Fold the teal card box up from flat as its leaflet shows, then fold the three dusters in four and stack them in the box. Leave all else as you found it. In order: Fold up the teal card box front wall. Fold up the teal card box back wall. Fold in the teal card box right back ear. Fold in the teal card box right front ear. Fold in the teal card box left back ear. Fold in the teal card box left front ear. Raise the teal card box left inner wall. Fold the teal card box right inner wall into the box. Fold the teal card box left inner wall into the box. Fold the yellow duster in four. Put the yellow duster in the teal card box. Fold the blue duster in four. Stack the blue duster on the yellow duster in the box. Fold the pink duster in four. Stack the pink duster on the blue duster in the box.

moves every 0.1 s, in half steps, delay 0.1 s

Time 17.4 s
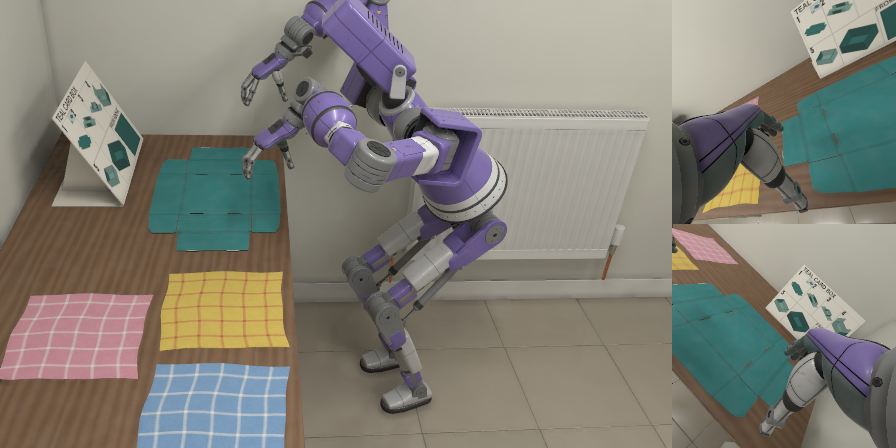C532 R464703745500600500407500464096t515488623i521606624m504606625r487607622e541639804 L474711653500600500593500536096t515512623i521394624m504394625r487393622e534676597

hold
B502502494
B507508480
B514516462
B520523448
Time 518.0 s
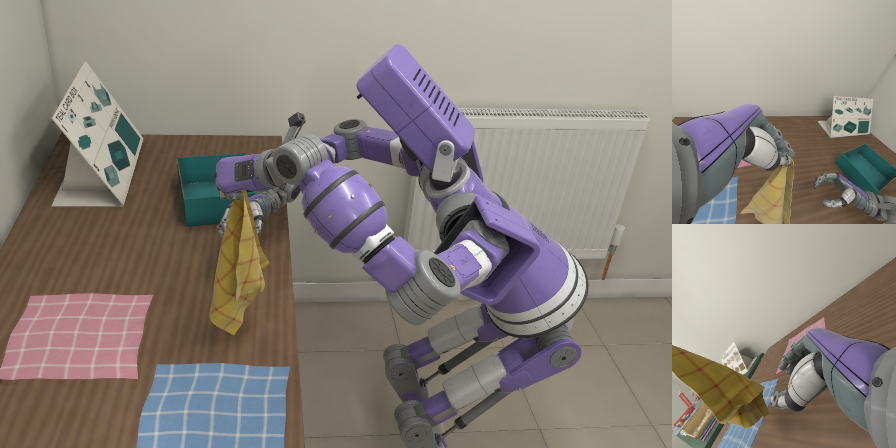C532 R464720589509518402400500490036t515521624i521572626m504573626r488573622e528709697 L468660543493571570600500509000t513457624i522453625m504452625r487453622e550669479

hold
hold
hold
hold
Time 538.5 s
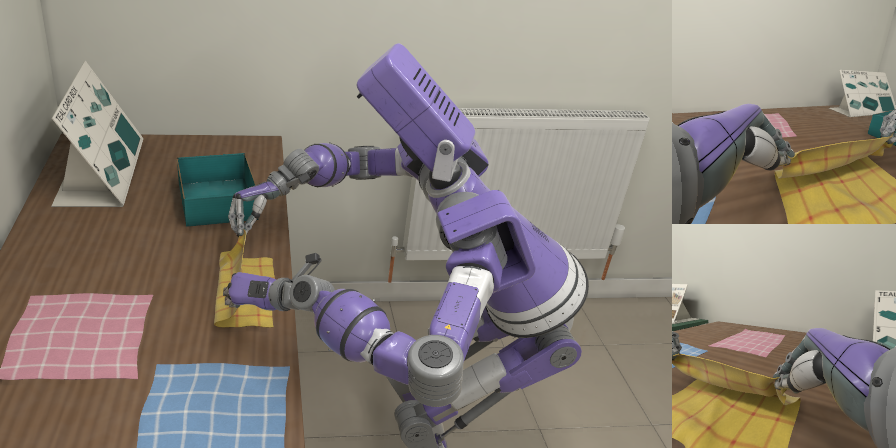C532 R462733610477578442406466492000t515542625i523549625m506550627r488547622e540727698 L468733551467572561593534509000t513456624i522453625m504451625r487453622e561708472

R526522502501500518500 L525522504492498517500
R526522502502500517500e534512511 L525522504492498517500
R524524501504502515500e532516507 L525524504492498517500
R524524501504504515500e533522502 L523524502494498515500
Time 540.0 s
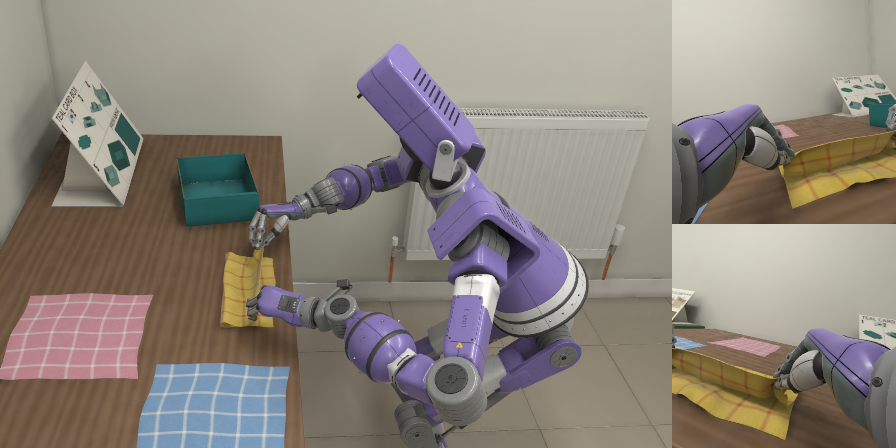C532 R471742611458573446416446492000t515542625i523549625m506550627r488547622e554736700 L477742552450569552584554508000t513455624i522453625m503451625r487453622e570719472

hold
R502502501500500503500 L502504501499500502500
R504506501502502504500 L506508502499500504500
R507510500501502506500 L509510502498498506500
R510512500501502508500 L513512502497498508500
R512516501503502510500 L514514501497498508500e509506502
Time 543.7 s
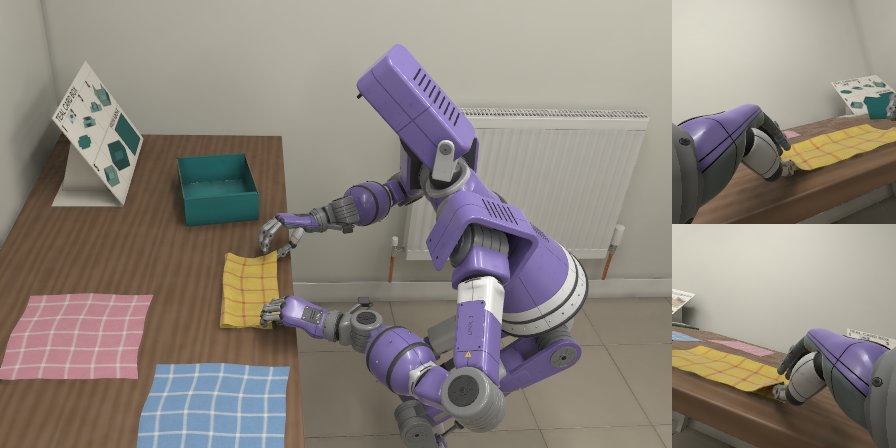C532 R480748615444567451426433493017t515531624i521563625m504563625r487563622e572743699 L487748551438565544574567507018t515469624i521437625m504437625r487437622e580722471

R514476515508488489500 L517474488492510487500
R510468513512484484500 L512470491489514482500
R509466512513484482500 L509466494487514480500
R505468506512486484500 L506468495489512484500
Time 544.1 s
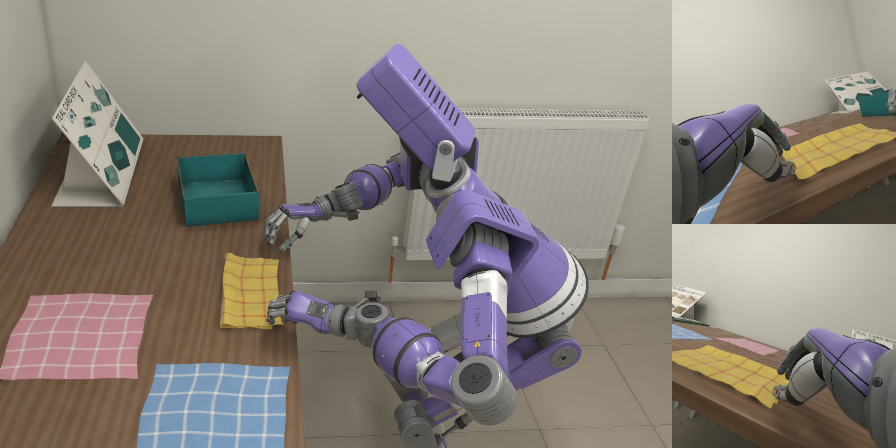C532 R483743618454574451422440482017t515531624i521563625m504563625r487563622e565725709 L491743549447573544580560498018t515469624i521437625m504437625r487437622e581710467

R502476504508490489500 L505474496491508488500
R500486503505494494500 L503486500496506492500
L502496501500502497500
hold
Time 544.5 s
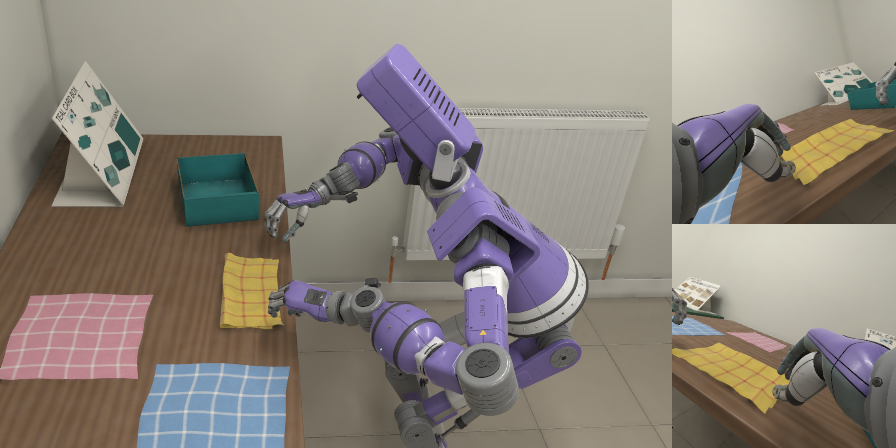C532 R484739619462580453419447474017t515531624i521563625m504563625r487563622e562716712 L492739548456579543584553490018t515469624i521437625m504437625r487437622e581705466

hold
R491496498503494500500t500496500i500503500m500504500r500504500 L496496499497506498500t500503500i500497500m500497500r500496500
R482492497507488498500t500491500i500509500m500509500r500509500 L492492501492512497500t500509500i500491500m500491500r500490500
R471488496511482496500t500486500i500514500m500514500r500510500 L486488505489518494500t500514500i500486500m500486500r500490500
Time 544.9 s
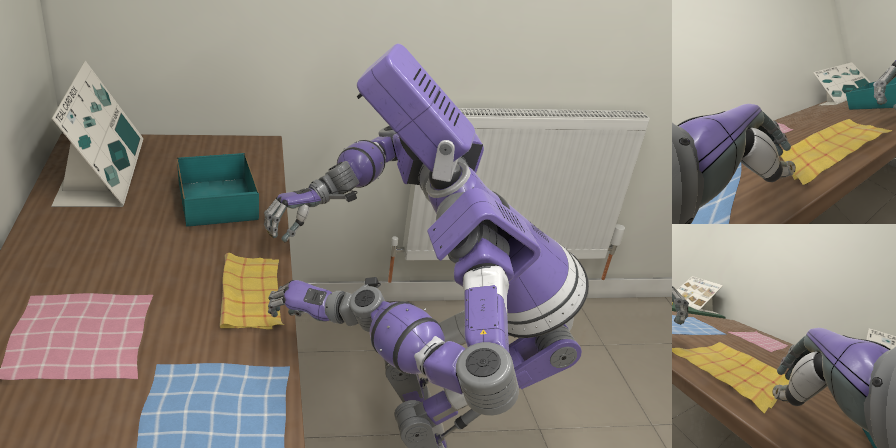C532 R484739619464580453420447473018t515530624i521563625m504564625r487564622e561716712 L492738548457579543584553489019t515470624i521436625m504436625r487436622e580705466

R462486494515476494500t500486500i500514500m500514500r500511500 L482486507486524492500t500514500i500486500m500486500r500486500
R459484492515472494500m500509500r500510500 L481484508484526491500
R461484488515472494500 L483484510483528492500
R462486487515472494500r500503500 L485486514483528492500
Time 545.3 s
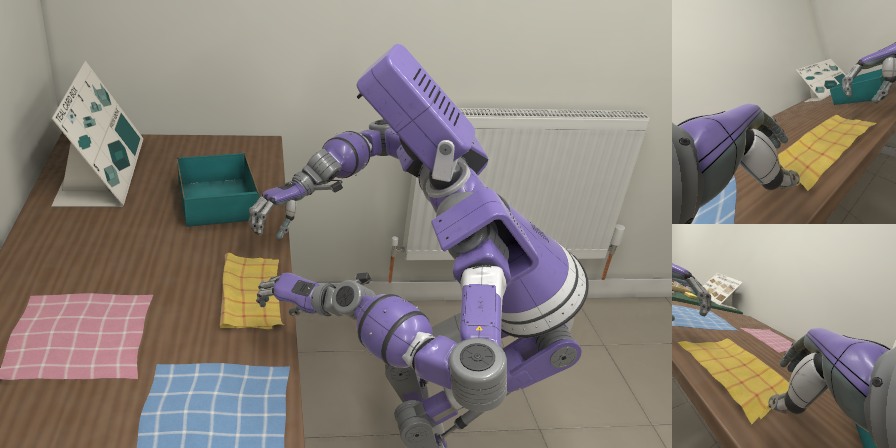C532 R477736617474586456423454455050t515515624i521579625m504580625r487578622e552712710 L489736549467585541584546471050t515485624i521421625m504421625r487421622e575703467

R466488485515472494500 L486490515484528491500
R469492484516472495500 L485492516484528491500
R470492483518472493500 L485492516484528491500
R472494481516472492500 L487496518484526491500
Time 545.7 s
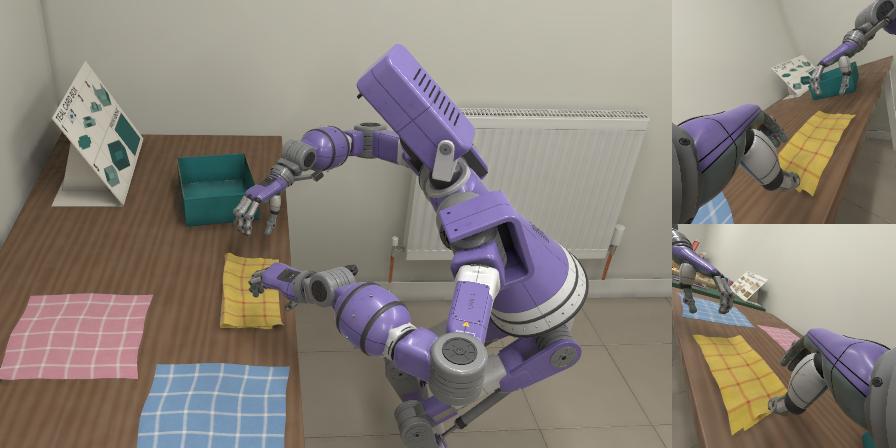C532 R470734615487591462433463436052t515513624i521580625m504581625r487581622e540713704 L486734552481591536578537449052t515487624i521420625m504419625r487419622e566702469

R473494480515472494500 L486496519484528491500e446494519
R474498481516472495500 L486496519485528494500
R477498480516472495500e448490456 L487496520485528494500
R481498478514472498500 L490500523485528496500
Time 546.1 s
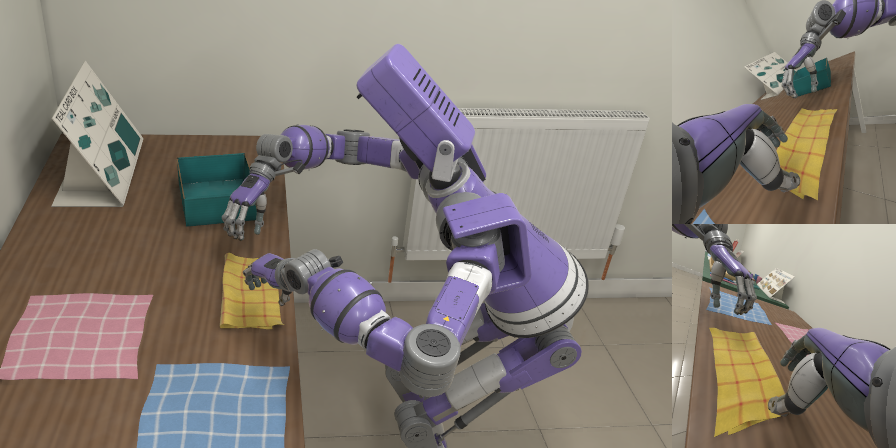C532 R464733610500596473448477418052t515513624i521580625m504581625r487581622e524713692 L483733556494596527566524429052t515487624i521420625m504419625r487419622e552702474

R482502477513472502500 L490502523486528499500
R482506474514472505500 L489504524486528502500
R482506471514472505500 L490506527486528502500
R484508468514472505500 L490508530486530502500
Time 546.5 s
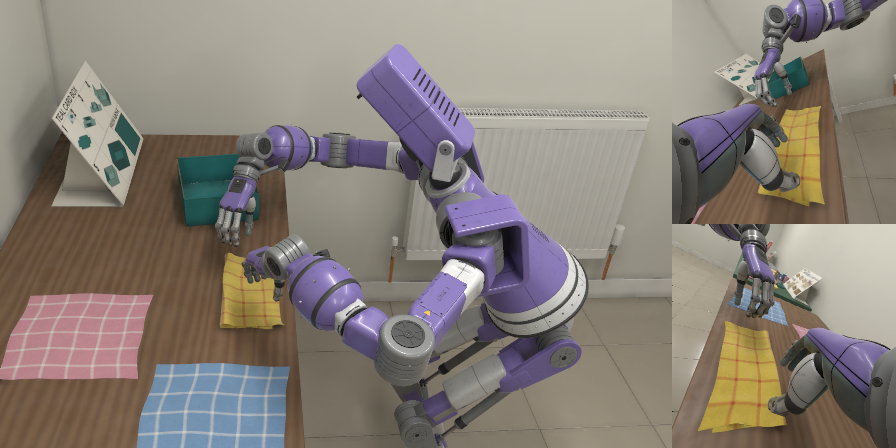C532 R461734606503598481465484408052t515513624i521580625m504581625r487581622e518712685 L481733560499598519552516416052t515487624i521420625m504419625r487419622e544702479

R486510465514472505500 L490510533485530504500
R489512464514472505500 L492512534485528504500
R492514464514472505500 L492514534486528502500
R495516464512472507500 L494516535488528503500
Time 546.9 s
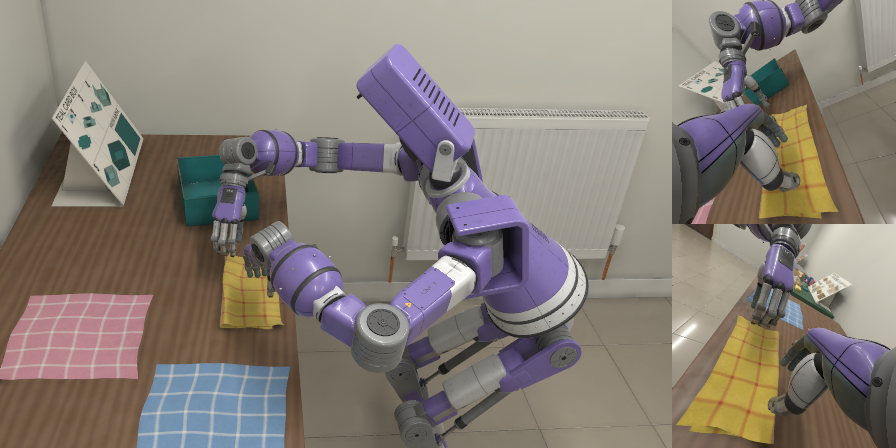C532 R458736599503600493488493401052t515513624i521580625m504581625r487581622e509710671 L479736567500600507530506405052t515487624i521420625m504419625r487419622e532702489

R498516463511474506500 L494518535489526502500
R500524463508482503500 L496522535493518502500e472500534
R502530461502490501500 L497530538497510500500e478506529
R503538460500492500500 L496538539500506500500e481514528
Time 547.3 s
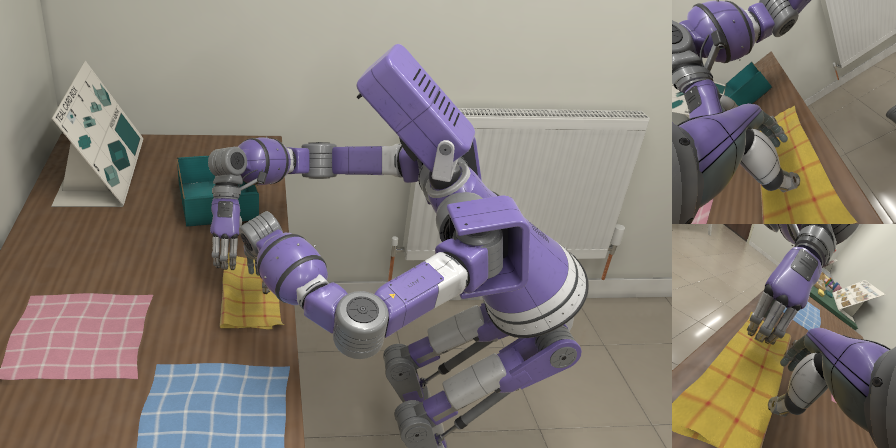C532 R457740591500600500504500400052t515513624i521580625m504581625r487581622e505710662 L478740574500600500514500401052t515487624i521420625m504419625r487419622e526703496

R504542461500494500500 L494542541500506500500
R502536467499496502500 L495536534502506501500
R502528477500496500500 L498528526502504501500
R501514486 L499514512
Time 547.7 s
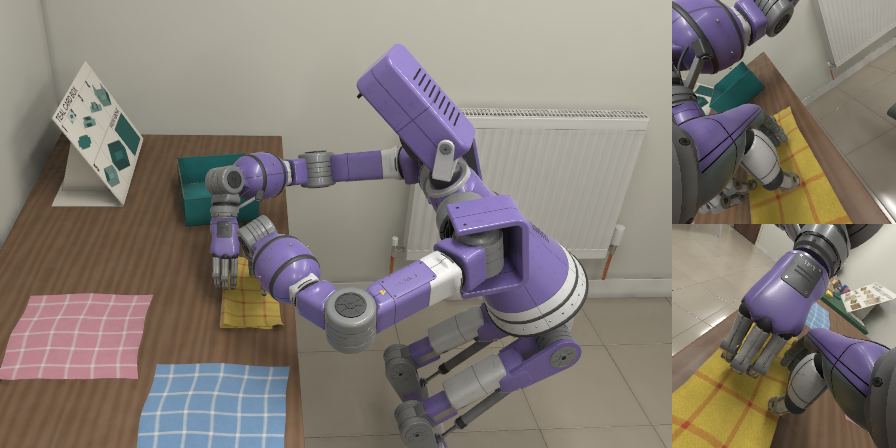C532 R458748584500600500508500400052t515513624i521580625m504581625r487581622e505713656 L477748582500600500510500400052t515487624i521420625m504419625r487419622e523707501

hold
L500500500
hold
hold
hold
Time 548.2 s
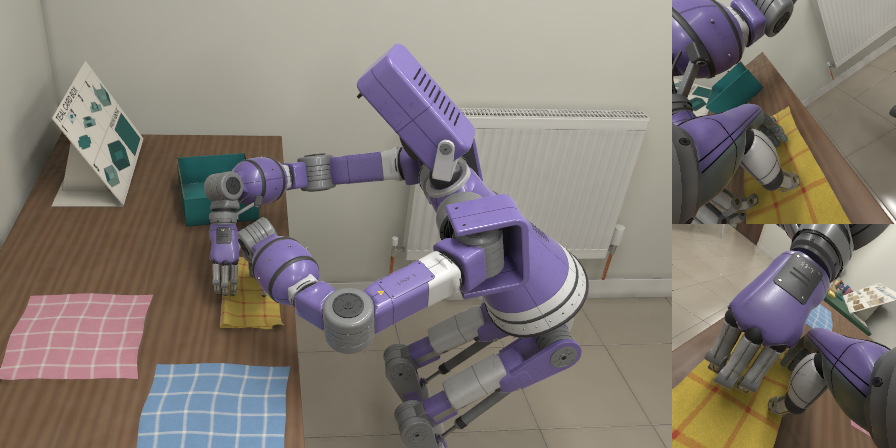C532 R458749583500600500509500400052t515513624i521580625m504581625r487581622e505714655 L477749583499600501510501400052t515487624i521420625m504419625r487419622e523707502

R500504500 L503506500
R502510501 L503510500
R502512501 L503512500
R502512501 L503512500
hold
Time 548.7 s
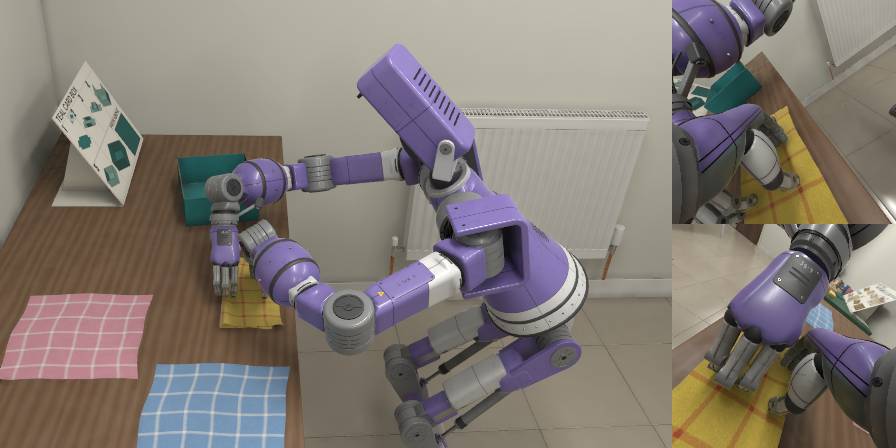C532 R458751583500600500509500400052t515513624i521580625m504581625r487581622e505715656 L478751583499600500510501400052t515487624i521420625m504419625r487419622e523708501

L502502501
hold
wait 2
R500502500 L500504500
R500506500 L500506500
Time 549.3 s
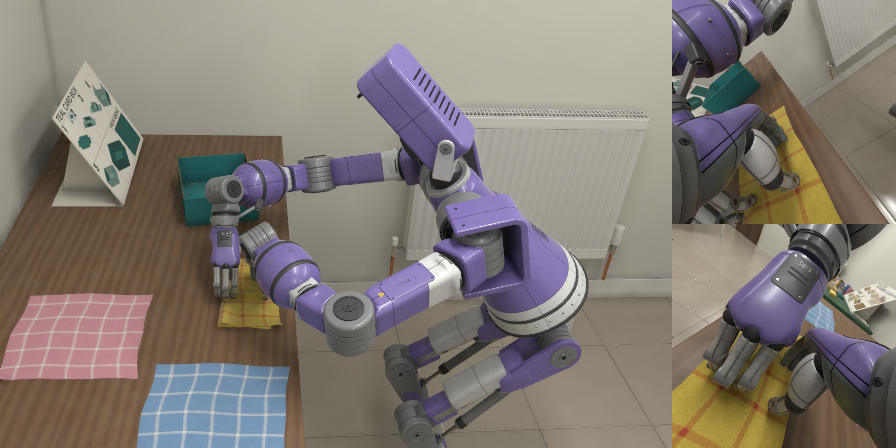C532 R458752583500600500509500400052t515513624i521580625m504581625r487581622e505715656 L478752583499600501510501400052t515487624i521420625m504419625r487419622e523709501

R500508500 L500508500
R500508500 L500508500
hold
R500504500500500500500
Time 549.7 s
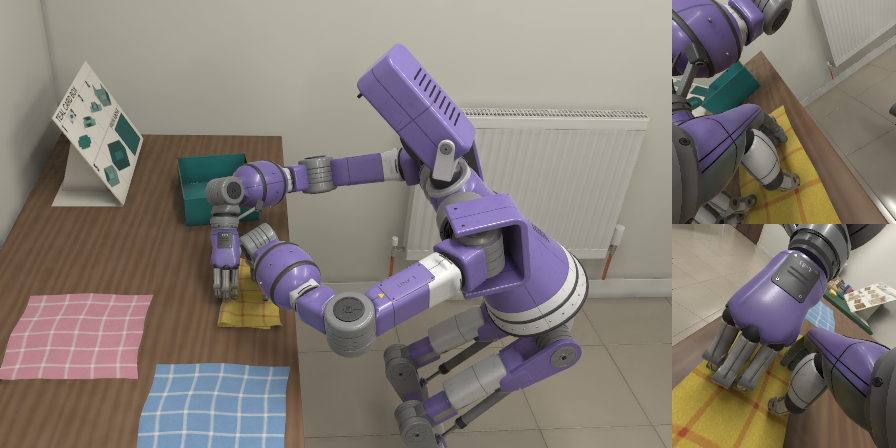C532 R458753583500600499509499400053t515513624i521580625m504581625r487581622e505715656 L478753583499600501510501400052t515487624i521420625m504420625r487419622e524709501

Rt500501500
Rm500500501
R500506500
L498508499
R500508500
hold
L498510499m499500500
R500510500
hold
Rt501502501 Lt499499501i501500501
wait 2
Li500499500m501500500
Rt500503499i500497500m500497500r500497500 Lt499497500i500503500m501503500r500503500
Rt500505499i500495500m500495500r500495500 Lt499495499i500506499m500505500r500505500
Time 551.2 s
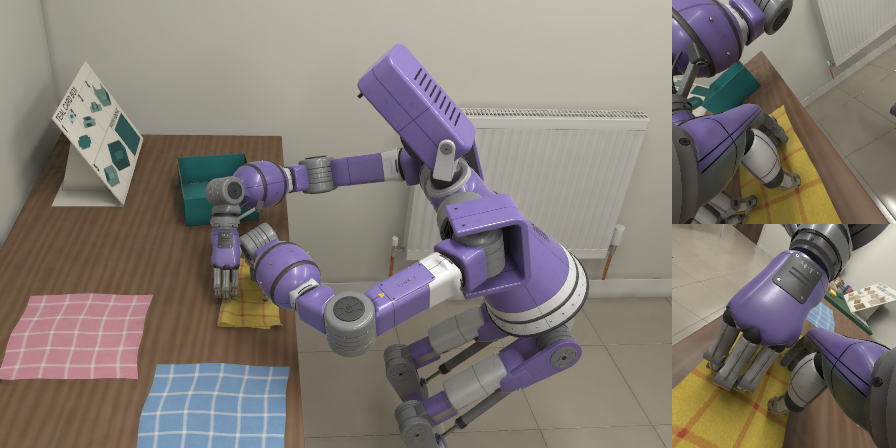C532 R458753583500600500509500400052t515513625i521580625m504580625r487581622e505716656 L478753583499600501510501400052t516487625i521420626m504420625r487419622e523709502

R500510500501500498500r500495500 L501510498498502499500m500505500r500505500
Rt500505500i500495500m500495500r500495500 Lt500495500i500506500m500505500r500506500
R499508502t500505500i500495500m500495500r500495500 Lt500495500i500505500m500505500r500506500
Rr500495500 Lm500505500r500506500
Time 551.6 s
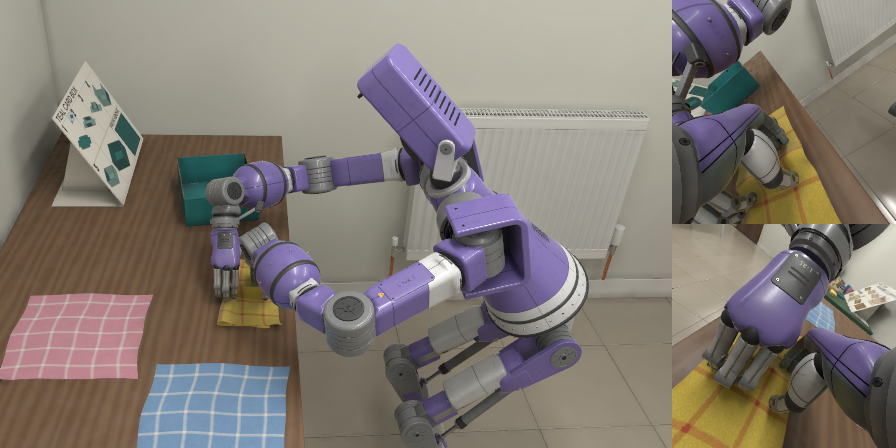C532 R458753582500600500509500400042t515517624i521573625m504574625r487573622e505716656 L478753584499600500509500400042t515483625i521426625m504427625r487427622e523709502

Rt500505500i500496500m500496500r500495500 Lt500495500i500505500m500505500r500506500
Ri500496500m500496500r500495500 Lt500495500i500505500m500505500r500506500
Rt500505500i500496500m500496500r500495500 Lt500495500i500505500m500505500r500506500
Rt500505500i500495500m500496500r500495500 Lt501494500i500505500m500505500r500506500
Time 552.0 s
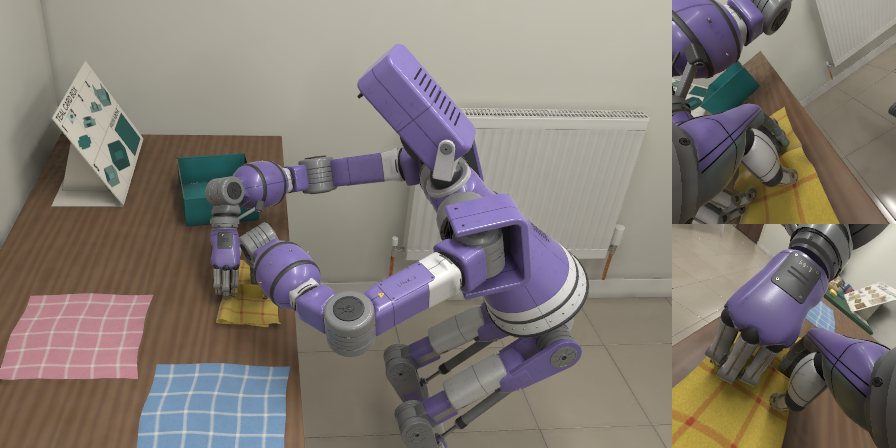C532 R458753583500600500509500400036t515519624i521570625m504570625r487568622e505715656 L478753584499600500509500400034t514480625i521430625m504432625r487434622e523709502

Rt500505500i500495500m500496501r500495500 Lt501494500i500505500m500505500r500506500
Rt500506500i500495500m500496501r500495500 L498510499t501494500i500505500m500505500r500506500
Rt500506500i500495500m500496500r500495500 Lt500493500i500505500m500505500r500506500
Rt500506500i500495500m500495500r500495500 Lt500493500i500505500m500506500r500506500
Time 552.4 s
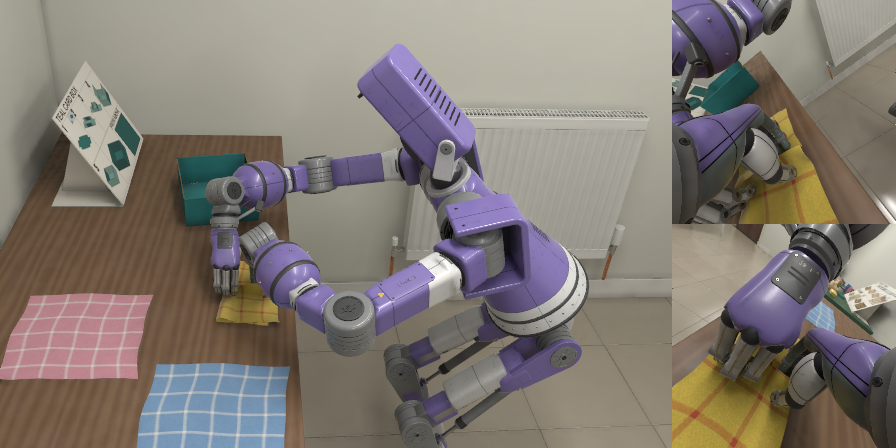C532 R458753583500600500509500400026t515523625i521564625m504565625r487561622e505715655 L478753584499600500509500400024t515475625i521435625m504438626r487441622e523709502

Rt500507500i500495500m500495500r500494500 Lt500493500i500505500m500506500r500506499
Rt500507500i500495500m500495500r500494500 Lt500492500i500505500m500506500r500506499
Rt500507499i500494500m500495500r500494500 Lt500492499i500506500m500506499r500506500
Rt500508499i500494500m500495500r500494500 Lt501496499i500506500m500507499r500505500
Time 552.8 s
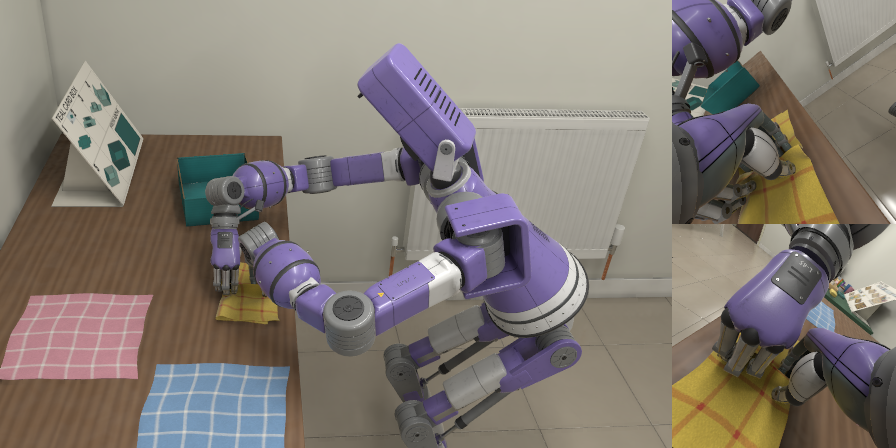C532 R458753583500600500509500400015t515528625i521558626m504558625r487553622e505715655 L478752584499600500509500400012t514470626i521441626m504444626r487449622e523709502

Rt500508499i500493499m500495500r500494500 Li500507500m500507499
Rt500507500i500492499m500495500 Li500508499m500502499
Rt500506500m500495500 Li500508498
Rt500503500i500498499m500494500 Lt501492498i499505498m500503498
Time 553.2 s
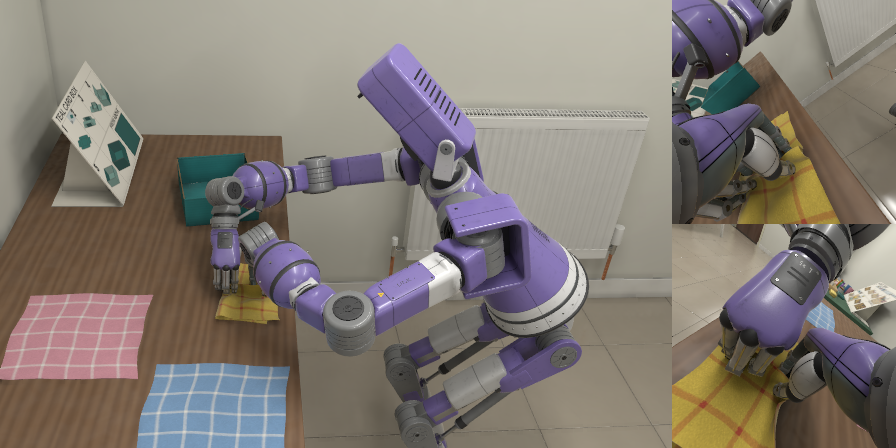C532 R458752582500600500509500400006t515533626i521554627m504554626r487548622e505715655 L478752584499600501509501400009t514471625i522447626m504446626r487452622e523709502

Rt500503499i500499499m500494499 Lt502479494i499511496m501507498
Rt501514496i499491497m500496498 Lt504468488i498517492m501510496
Rt502527491i499485494m501494496 Lt505464484i498520490m501511494
Rt504537484i498479491m501491495 Lm501511494r502505498
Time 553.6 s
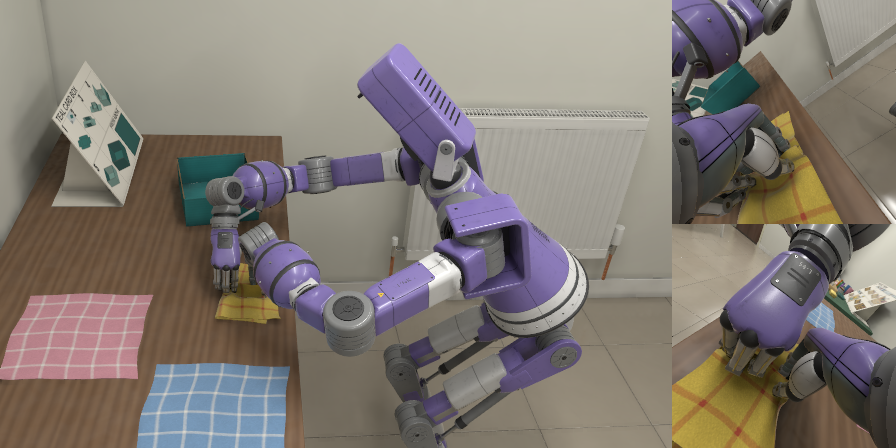C532 R458752582500600500509500400003t515533626i521551626m504551626r487547622e505715655 L478752584499600501509501400003t514467625i522450625m504448626r487451622e523709502

Rt503537483i497478490m501491495
Rt503537483
Li498519491m500512494
hold
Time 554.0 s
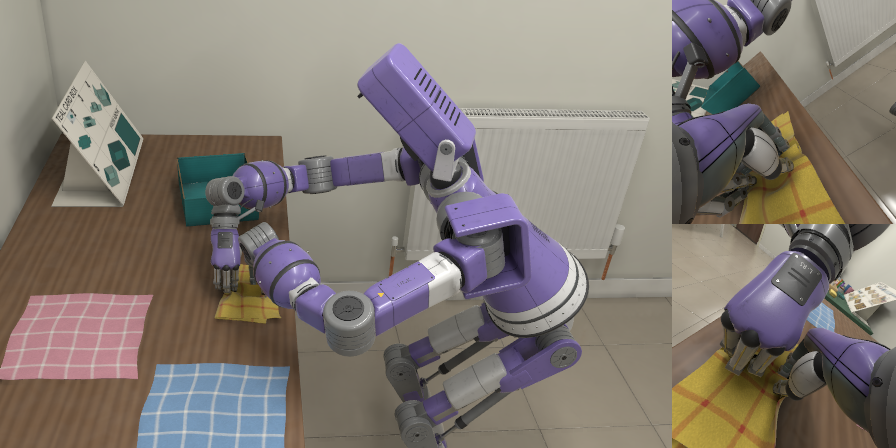C532 R458752582500600500509500400001t516535625i521550626m505551625r487547622e505715655 L478752584499600501509501400002t514466624i521450625m504448625r488452622e523709502

Rm500490495 Lt505466485
Lt505465484
Li497519491m503511495
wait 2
Lt505464484i497520491
hold
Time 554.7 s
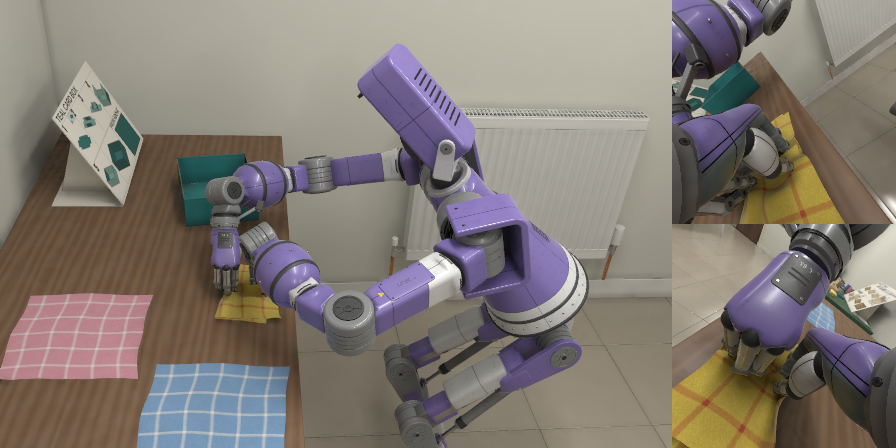C532 R458752582500600500509500400001t516535625i521550626m505551625r487548622e505715655 L478752584499600501509501400002t514467625i522450625m502450625r488452622e523709502

Lt505463484m503511495
hold
R499508502 L501512496i498519490
R498502503 L502506494t506462483m503512494
R496494502 L502498494498498496500i498520490
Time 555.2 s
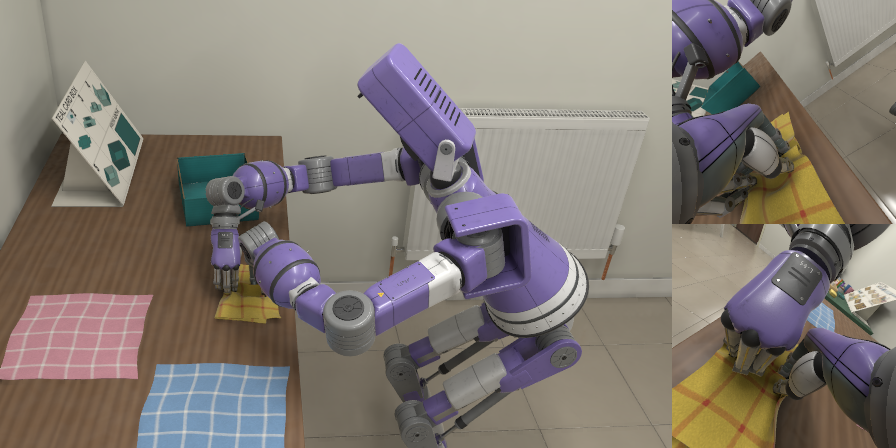C532 R458752582500600500509500400001t516535625i521551626m505551625r487548622e505715655 L478752584499600500509501400001t514466625i521450626m504450626r488452622e523709502

R496482502502500501500 L504488495
R496472502 L505478496498498496500i498521490
R496468502 L505470496
R496466502 L504468498
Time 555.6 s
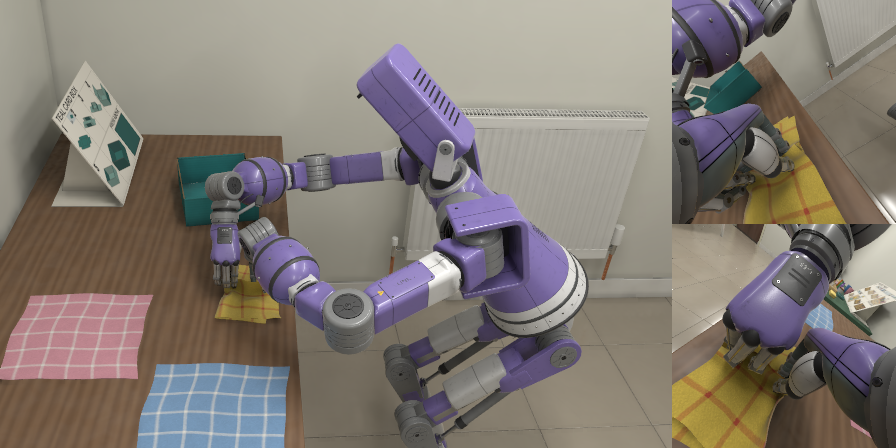C532 R458748583500600501509501400000t517536625i521552626m505551625r487548622e505714655 L478749583500600499510499400001t515466625i521450625m508450626r488452622e523707502

R496466502 L501470498
R496464502 L501470498
R497466500 L503470500
R497466500 L503468500
